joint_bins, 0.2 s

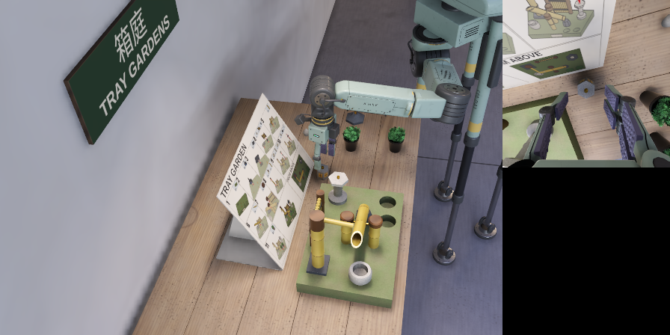R joints -62 103 78 92 76 101 25, 735 133 930, 0 0 -100, -84 -54 0, 61. Torso joints 589. Base. Camera 1395 1166 2091, -27 -67 -69, -88 46 -10

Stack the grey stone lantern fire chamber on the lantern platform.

128 127 129 129 129 127 128 130 128 128 128 128
